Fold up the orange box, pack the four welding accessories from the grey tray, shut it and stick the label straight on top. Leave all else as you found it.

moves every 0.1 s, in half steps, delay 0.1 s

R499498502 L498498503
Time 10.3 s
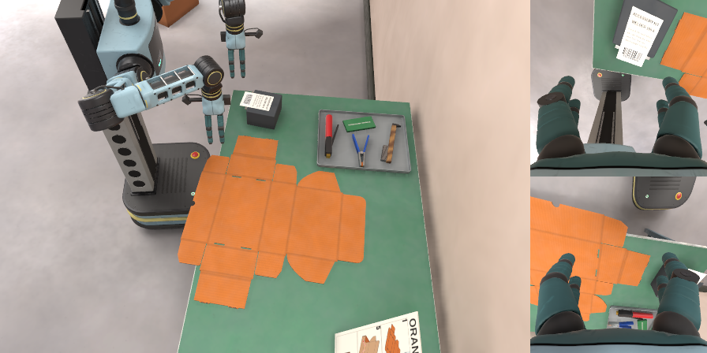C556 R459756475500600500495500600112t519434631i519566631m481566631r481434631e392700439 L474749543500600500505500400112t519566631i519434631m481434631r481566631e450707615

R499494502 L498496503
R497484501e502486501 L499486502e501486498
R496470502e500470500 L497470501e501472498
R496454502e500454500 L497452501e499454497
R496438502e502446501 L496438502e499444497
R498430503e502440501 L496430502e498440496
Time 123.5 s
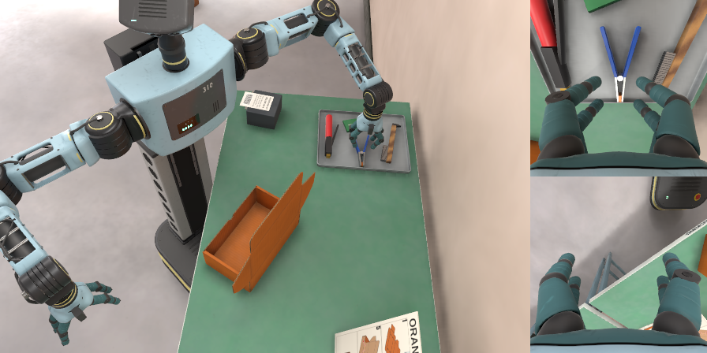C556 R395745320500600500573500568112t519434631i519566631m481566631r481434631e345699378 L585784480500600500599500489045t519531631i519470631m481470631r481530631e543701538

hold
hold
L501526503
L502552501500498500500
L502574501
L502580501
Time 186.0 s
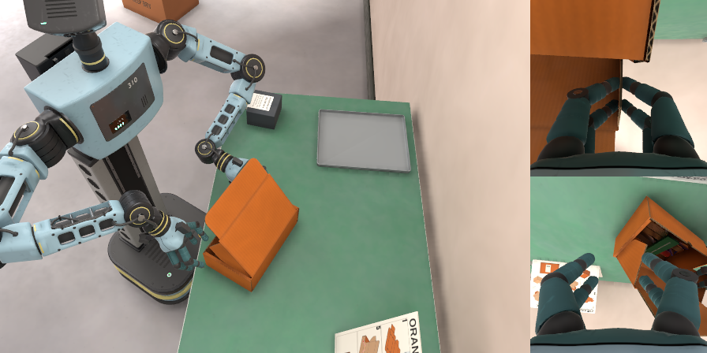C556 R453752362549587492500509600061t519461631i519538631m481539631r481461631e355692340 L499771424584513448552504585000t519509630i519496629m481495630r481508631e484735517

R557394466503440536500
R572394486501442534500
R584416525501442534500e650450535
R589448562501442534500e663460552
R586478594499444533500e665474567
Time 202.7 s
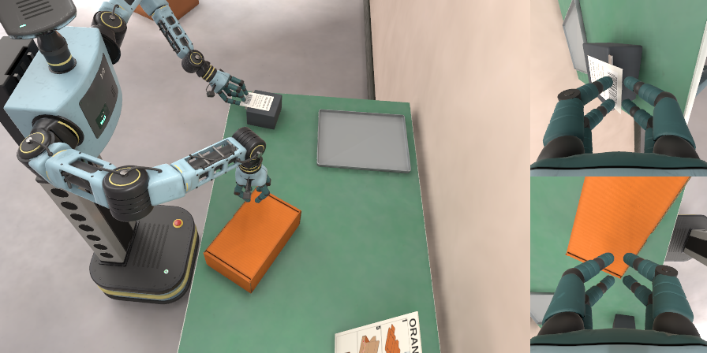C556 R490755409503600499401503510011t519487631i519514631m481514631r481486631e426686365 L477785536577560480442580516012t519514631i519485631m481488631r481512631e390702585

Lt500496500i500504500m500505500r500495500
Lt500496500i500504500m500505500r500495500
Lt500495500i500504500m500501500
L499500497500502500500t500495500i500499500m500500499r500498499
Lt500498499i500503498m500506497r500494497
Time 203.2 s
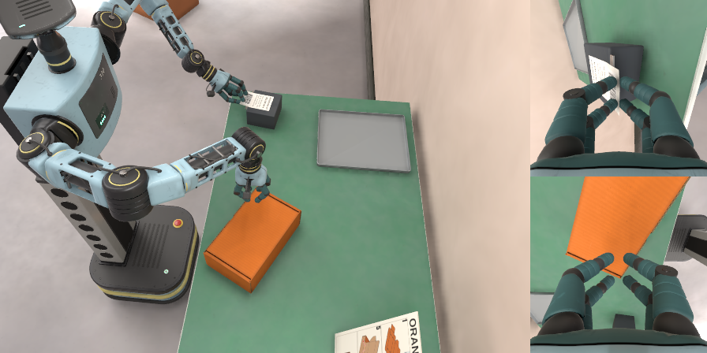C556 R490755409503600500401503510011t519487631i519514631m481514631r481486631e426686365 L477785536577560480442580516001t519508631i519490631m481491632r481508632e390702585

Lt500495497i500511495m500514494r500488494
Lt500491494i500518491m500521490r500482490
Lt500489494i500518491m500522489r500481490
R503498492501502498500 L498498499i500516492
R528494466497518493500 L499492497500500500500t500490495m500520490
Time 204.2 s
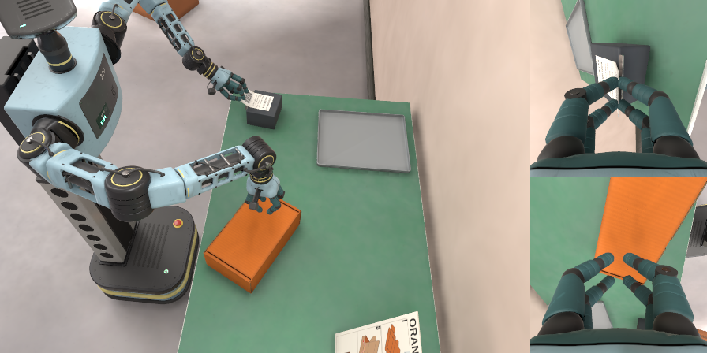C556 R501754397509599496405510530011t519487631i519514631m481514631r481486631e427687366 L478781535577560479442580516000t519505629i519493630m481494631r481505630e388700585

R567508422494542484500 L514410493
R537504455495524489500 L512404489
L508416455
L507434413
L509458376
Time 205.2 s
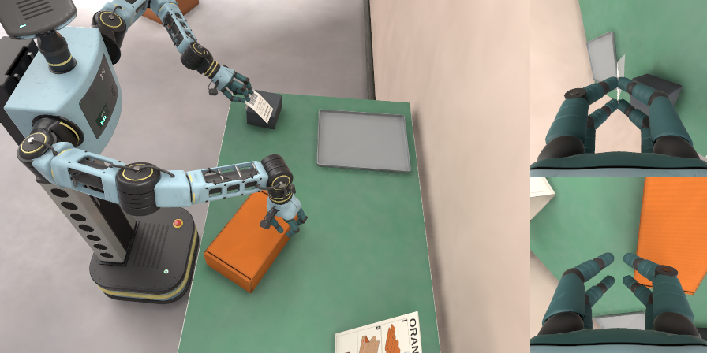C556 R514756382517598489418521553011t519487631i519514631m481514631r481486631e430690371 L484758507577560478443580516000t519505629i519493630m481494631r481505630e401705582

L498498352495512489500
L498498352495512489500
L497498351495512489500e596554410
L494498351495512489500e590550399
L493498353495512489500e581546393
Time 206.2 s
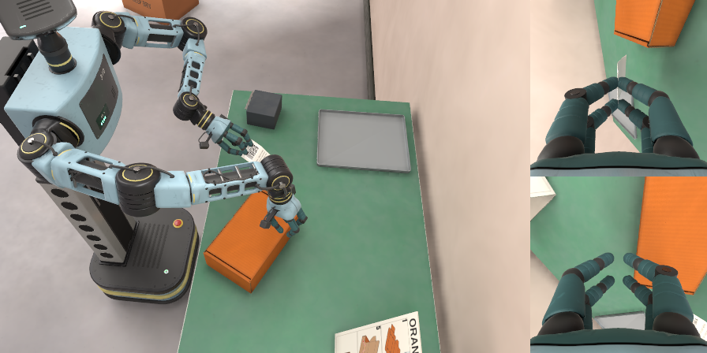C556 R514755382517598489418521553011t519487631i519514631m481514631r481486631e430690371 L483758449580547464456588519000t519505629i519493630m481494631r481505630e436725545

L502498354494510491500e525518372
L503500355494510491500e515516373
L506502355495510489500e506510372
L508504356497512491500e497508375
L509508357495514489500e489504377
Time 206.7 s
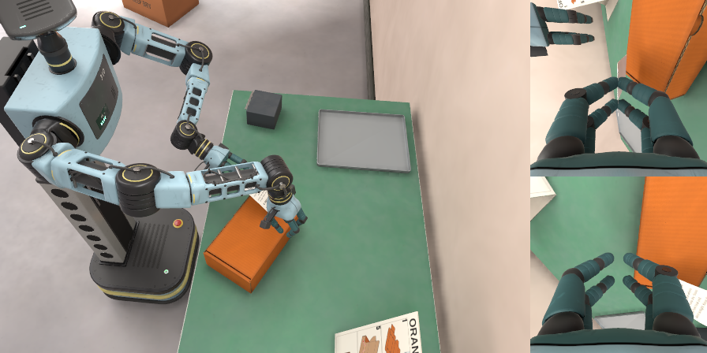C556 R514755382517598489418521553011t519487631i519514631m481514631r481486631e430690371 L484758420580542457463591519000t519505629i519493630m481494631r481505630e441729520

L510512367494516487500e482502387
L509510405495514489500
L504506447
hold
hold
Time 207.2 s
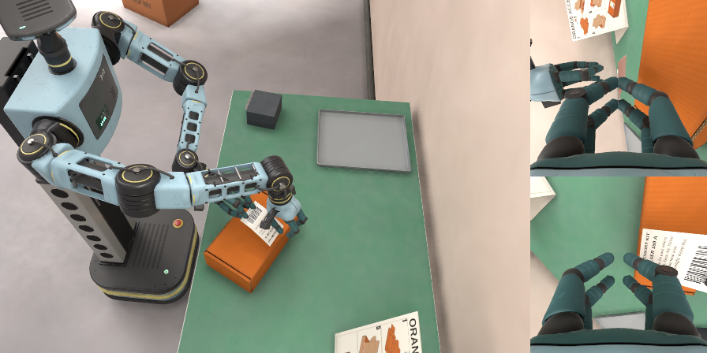C556 R514756382517598489418521553011t519487631i519514631m481514631r481486631e430690371 L486759396579535450471594519000t519505629i519493630m481494631r481505630e438730500

Lm500521488
hold
hold
hold
R497498505 L499498504
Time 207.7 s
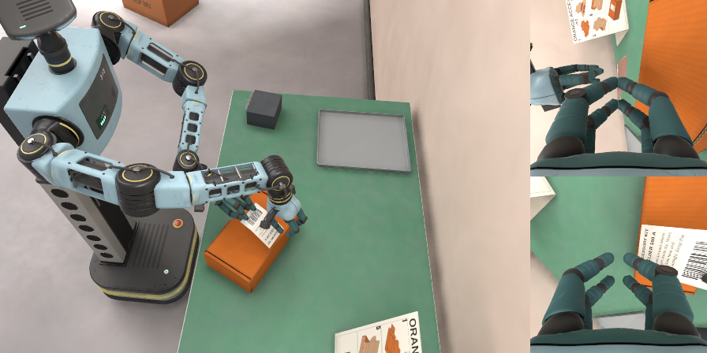C556 R514756382517598489418521553011t519487631i519514631m481514631r481486631e430690371 L486759395579534449471594519000t519505629i519493630m481494631r481505630e438730499

L498498506
hold
hold
hold
R496498502 L488510507
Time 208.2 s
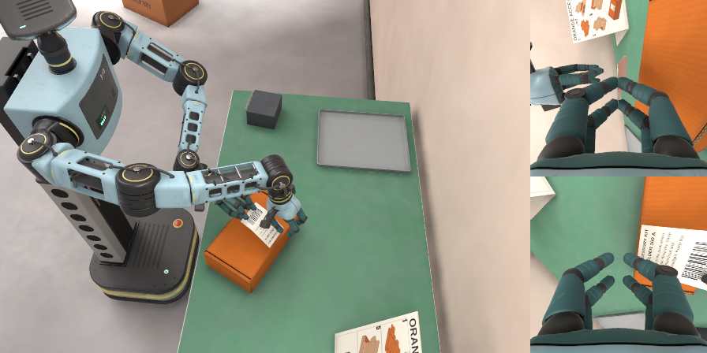C556 R514755382517598489418521553011t519487631i519514631m481514631r481486631e430690371 L486759396579534449471594519000t519505629i519493630m481494631r481505630e438730500

L478522512500502500500
L470532516
L466538518
L476540515500502500500
R493502503 L484542509501502503500
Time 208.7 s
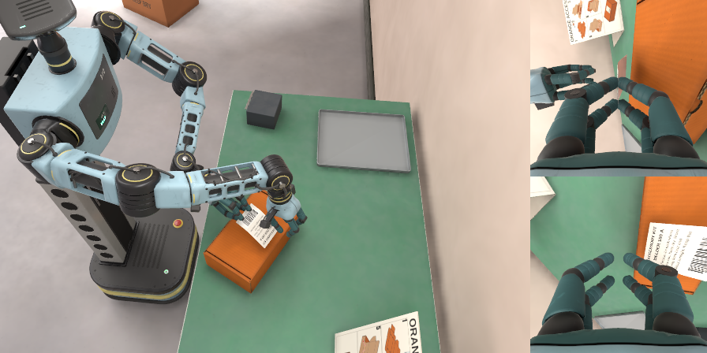C556 R514755382517598489418521553011t519487631i519514631m481514631r481486631e430690371 L482764398578534448472594519000t519505629i519493630m481494631r481505630e437732502

R474524507504500505500 L490544508508500513500
R451550513508502513500 L491546506517500526500
R433572518512502518500 L491544506524500536500e507482486
R426582520514502522500 L491542506525500538500e508478481
R431588524514502522500 L492528504519500529500
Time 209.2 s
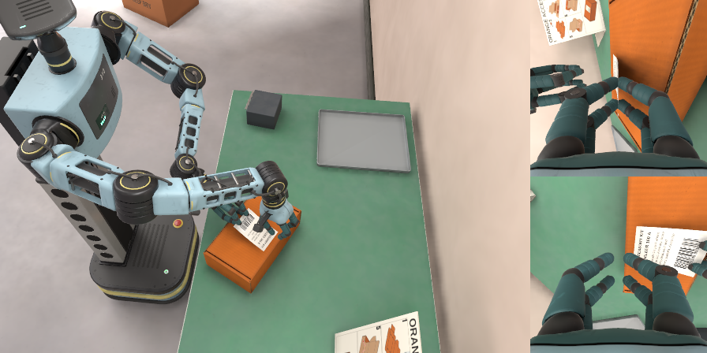C556 R507763384511599493417513554011t519487631i519514631m481514631r481486631e428692367 L480774399573549452460587527000t519505629i519493630m481494631r481505630e436734501

R439588526513502521500
R457572522509500516500 Lt500494497i500514493m500522487
R474552514
R488534507502500504500
R493526503
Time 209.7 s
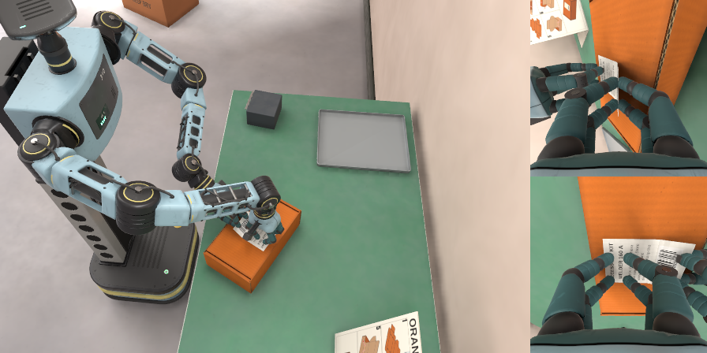C556 R497778388500600500417500555011t519487631i519514631m481514631r481486631e427699365 L479777399567559455451581533000t519505629i519493629m481494631r481505630e437732499

R496516502
hold
Rt499499500
L499500502
R496510502t499498501r500498501
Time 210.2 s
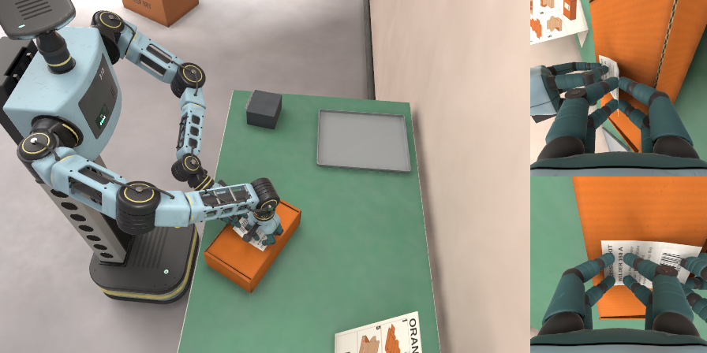C556 R497780388501600500417501556010t519488630i519514631m481514631r481487630e428700366 L479777399567559455451581533000t519505629i519494629m481494631r481505630e437732499

hold
Rt500497501 Lt500495498i500510495m500517491r500487493
L499498502t500498499i500504498m500506497r500495498
Rr500497501 L502496501t500501500i500499500m500499500r500501500
Rt500497501m500501499 L502492501t500503500i500497500m500497500r500503500
Rt500496502r500497502 L503492499t500505500i500495500m500495500r500505500
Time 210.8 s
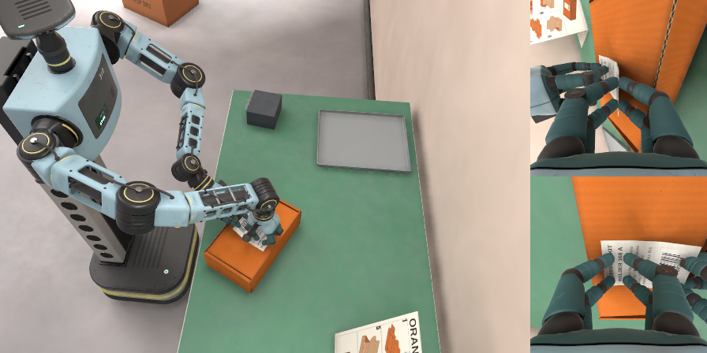C556 R497780388501600500417501556011t519487630i519514631m481514631r481487630e428700365 L479777399567559455451581533000t519506630i519493630m481493631r481505631e437732499

Rm500501500 L503492499t500515501i500486501m500485500r500516500
L503492499t500517501i500489501m500487500r500518500
Lt500517501m500491500r500517500
Rm500499500 L499494502t500511500i500496501r500512499
hold
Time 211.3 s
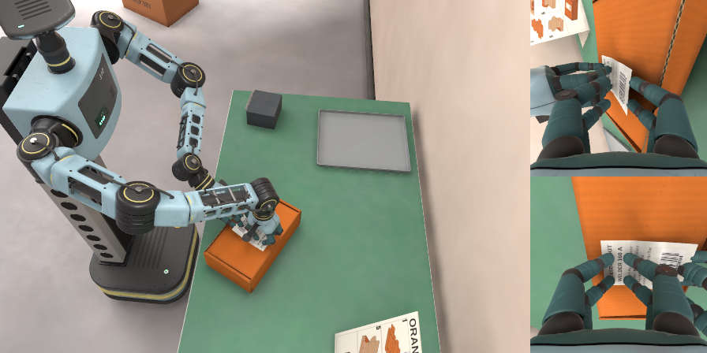C556 R497780388501600500417501556011t519487631i519514631m481515631r481487631e428700365 L480775399567559455451581533026t519523631i519481631m481480631r481522631e437731499

Rt499495502r500496502 Lt500497500i500505499m500507498r500495499
L494496506t500489498i500513495m500514495r500484496
L491498506t500484496i500520492m500521492r500476493
Rt500494502r500496502 Lm500516493
L491498506t500493499i500508498m500508498r500489497
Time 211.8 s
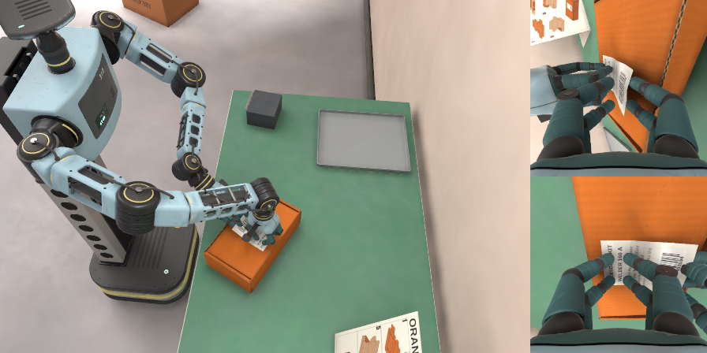C556 R497780388501600500417501556011t518487631i519514631m481514631r481487631e428700365 L480775399568558455452581533012t519518629i519490628m481490628r481515629e437731499

Rr500495502 Lt500499501i500500502m500500502r500497500
L491496506t500501502i500495504m500498503r500500501
L491498506
Rt500494502r500495502 Li500496503m500498502r500501501
L492498504t500501501i500497502m500498502r500501501
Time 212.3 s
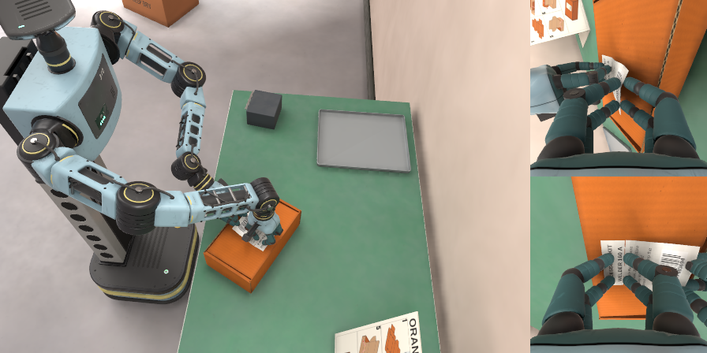C556 R497780388501600500417501556011t518487631i519514631m481514631r481487631e428700365 L479775399567558455452581533004t518514630i519494628m481494628r481510629e437731500

Rr500494502 L494498506t500506502i500487503m500486503r500510502
Rt500494502 L494498506t500507501i500487502m500486502r500512501
Lr500509500
L498500503r500504500
hold
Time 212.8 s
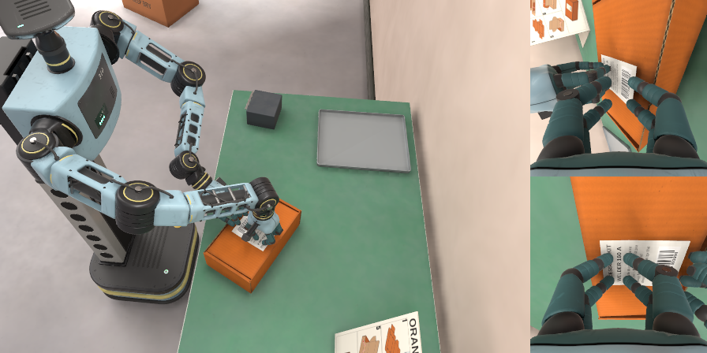C556 R497780388501600500417501556012t518485631i519514631m481514631r481486631e428700366 L478775400567558455451581533023t518520631i519481631m481481631r481521631e437731500

hold
hold
Rr500496502
hold
L503502499
Rt501495502
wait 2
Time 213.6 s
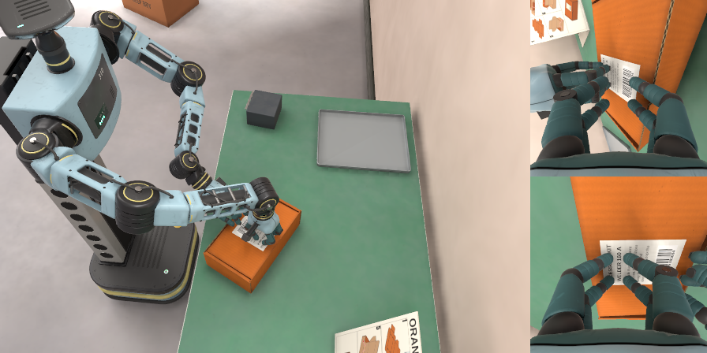C556 R497780388501600500417501556012t518486631i519514631m481514631r481486631e428700366 L478775400567559455451581533026t518521631i519479631m481479631r481522631e437732500

R500500500500500500500
Rt500495502
Rt500496502r500496501
hold
Rt500497501r500497500
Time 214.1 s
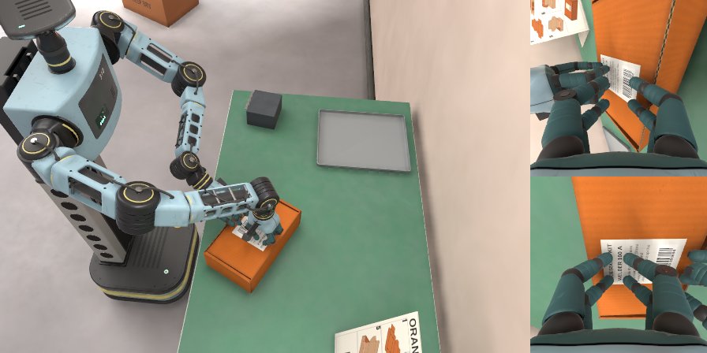C556 R497779388501600500417501556013t519485632i519514631m481514631r481484632e428700365 L478775400567559455451581533026t518521631i519479631m481479631r481522631e437732500

R499498502r500499500
hold
Rt500498500r500502499
Rr500503499
hold
Rt499497499i500503500m500503500r500500499 L494496506
R496498502r500499500 L485494512
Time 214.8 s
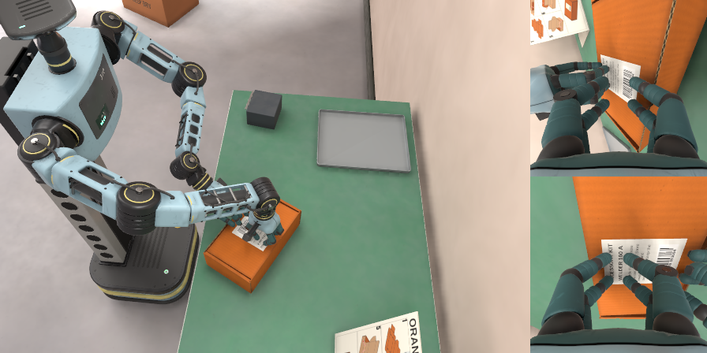C556 R497779388501600500417501556014t519483632i519514631m481514631r481485631e428700365 L478775400567559455451581533026t518521631i519479631m481479631r481522631e437732500

R496496502t500499499 L492484533
R496492502t500502500m500501500 L519468568498500496500
R481490511501500503500 L554456599494500491500e524480600
R445490535 L584452619492500487500e522474618
R427498547 L601458623490500486500e515470618
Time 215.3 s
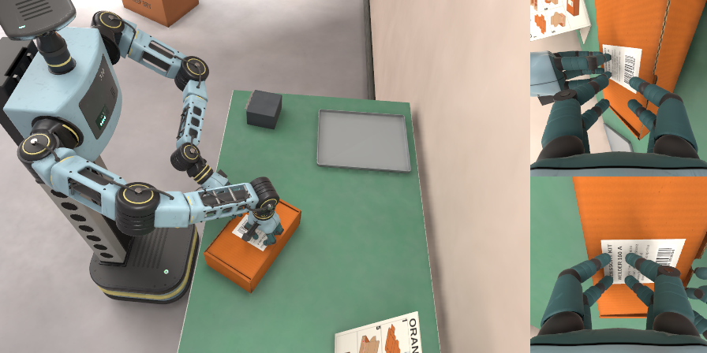C556 R497779388500600500417500556018t518483631i519517631m481517631r481484631e427700365 L480771408568557454453582532026t518521631i519479631m481479631r481522631e440731509

R436512541500500500500 L613466619490500483500e505474607
R460520524 L619474614490500483500e497478594
R483518510 L622478613490500483500e492480584
R494506506t500497500i500502500m500503500r500497500 L606482600490500486500e491484567
R495492504 L570488568
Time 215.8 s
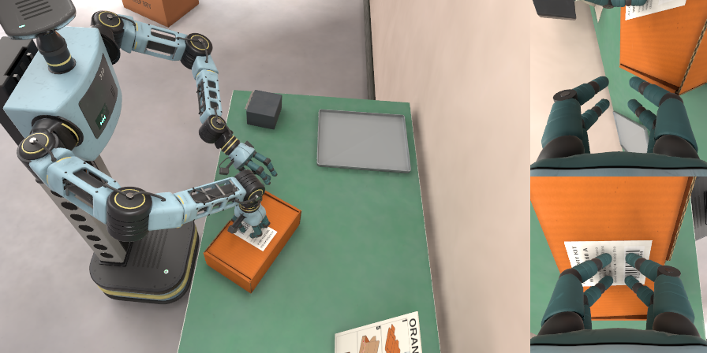C556 R487780394500600500417500556017t518483631i519517631m481517631r481484631e424698360 L502765430573547451461588526026t518521631i519479631m481479631r481522631e441726530

R490484508i500502500m500502500r500496500 L533494537
R479482513t500498500
R472492517t500499500r500499500
R473512515t500501500
R481522511t500501500r500501500
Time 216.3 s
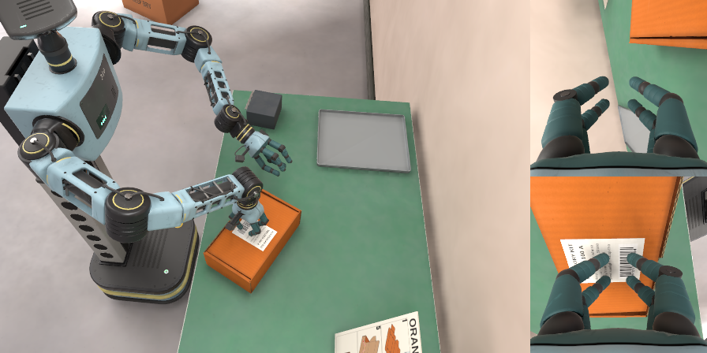C556 R485778396500600500417500556022t518480631i519519631m481519631r481480631e423696359 L511763439575542449465591523026t518521631i519479631m481479631r481522631e440724536

R491520506
R496504502t500491500i500509500m500509500r500492500 L500500500
R496490502t500489500r500490500
R497466498t500488500r500489500
R494428491e487464487
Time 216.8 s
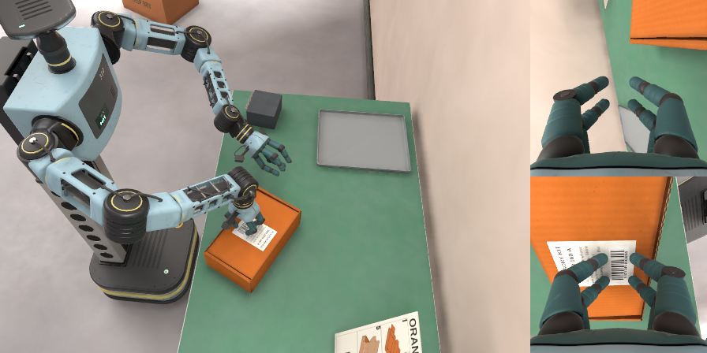C556 R483780397500600500417500556032t518476631i519524631m481524631r481476631e423697358 L511763439575542449465591523026t518521631i519479631m481479631r481522631e440724536

R483408472t500499500r500498500
R466412439t500502500r500501500
R453430413
R444448393t500502500
R442456386e414486430
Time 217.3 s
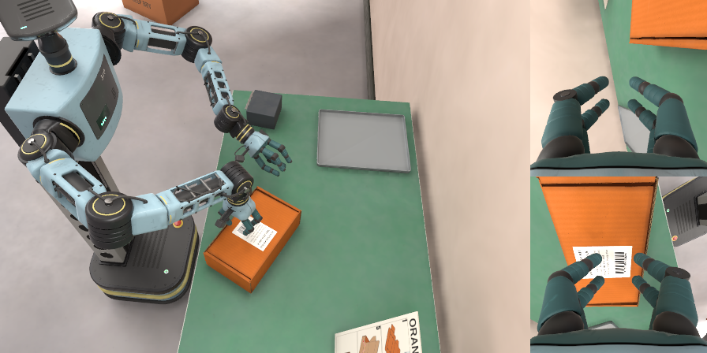C556 R480766390500600500417500556041t518471631i519528631m481528631r481471631e416691351 L511763439575542449465591523026t518521631i519479631m481479631r481522631e440725536

R441460383
R440460385
R438462384
R446466401
R462476434
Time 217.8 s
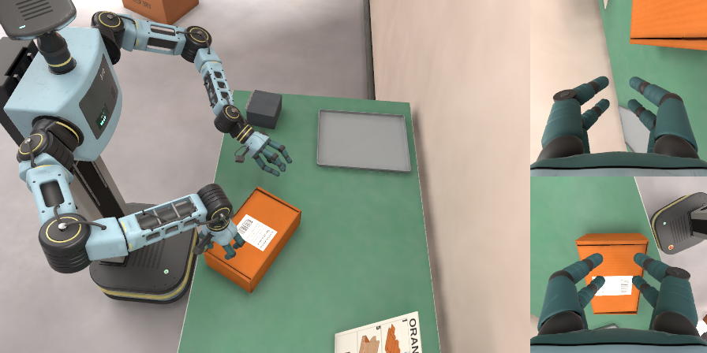C556 R468758368500600501417500556040t518472631i519528631m481528631r481471631e398690338 L511763439575542449465591523026t518521631i519479631m481479631r481522631e440724536

R479488467
hold
hold
hold
hold
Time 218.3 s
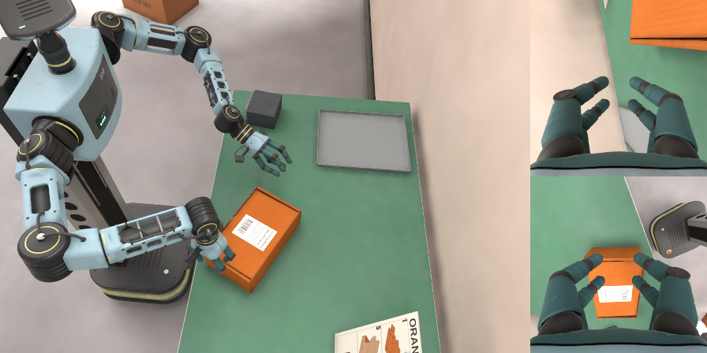C556 R464756359500600500417500556040t518472631i519528631m481528631r481471631e391691335 L511763439575542449465591523026t518521631i519479631m481479631r481522631e440724536

hold
hold
L495498504
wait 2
L496498502
hold
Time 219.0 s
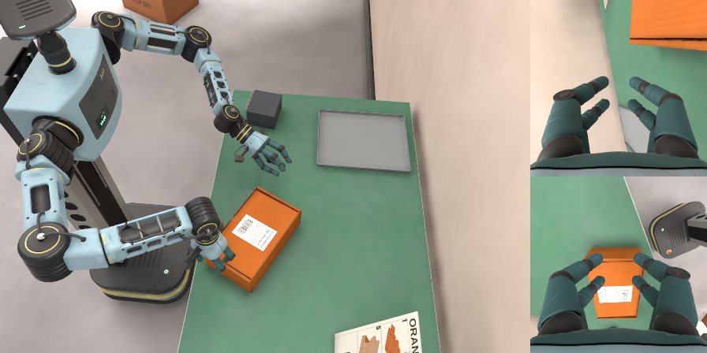C556 R464756359500600500417500556040t518472631i519528631m481528631r481471631e391691335 L511763439575542449465591523026t518521631i519479631m481479631r481522631e440724536

hold
hold
hold
hold
hold
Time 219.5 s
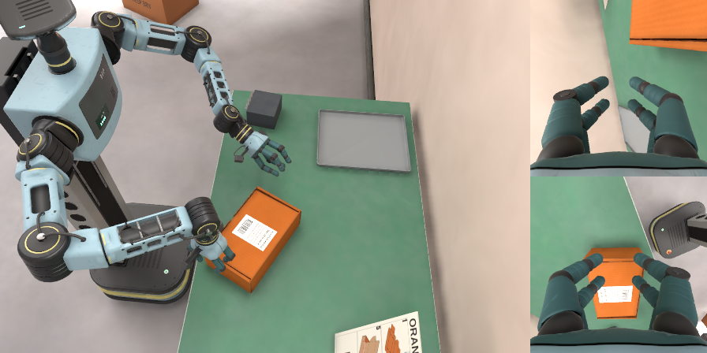C556 R464756359500600500417500556040t518472631i519528631m481528631r481471631e391691335 L511763439575542449465591523026t518521631i519479631m481479631r481522631e440724536

hold
hold
hold
hold
hold
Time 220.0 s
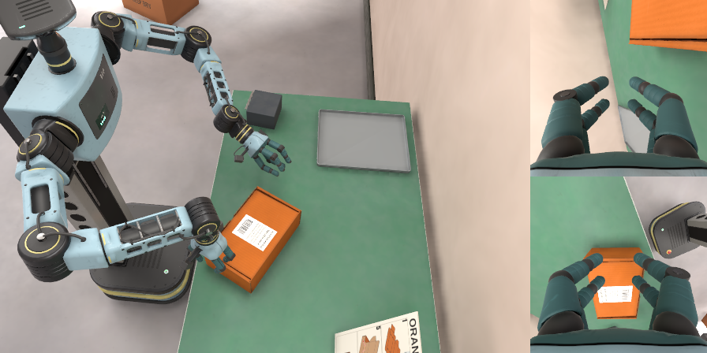C556 R464756359500600500417500556040t518472631i519528631m481528631r481471631e391691335 L511763439575542449465591523026t518521631i519479631m481479631r481522631e440724536

done
